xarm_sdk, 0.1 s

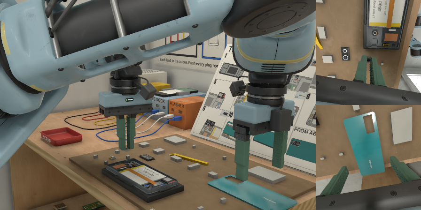R 523 -404 869, -1 0 -100, 98 -22 -1, 92. L 484 -96 858, -1 0 -100, -92 40 0, 9. Base. Camera -87 -682 1122, 74 64 -21, 65 -76 0
right.set_servo_cartesian([523.3, -404.3, 869.1, -179.4, -0.1, 77.4])
right.set_gripper_position(711)
left.set_servo_cartesian([484.0, -95.6, 857.6, 179.7, -0.2, -113.7])
left.set_gripper_position(68)
base.move(0.0, 0.0, 0.0)

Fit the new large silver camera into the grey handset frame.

right.set_servo_cartesian([523.1, -404.1, 869.1, -179.3, -0.2, 77.4])
left.set_servo_cartesian([468.1, -121.5, 854.1, 179.7, -0.3, -113.7])
left.set_gripper_position(64)
base.move(0.0, 0.1, 0.0)
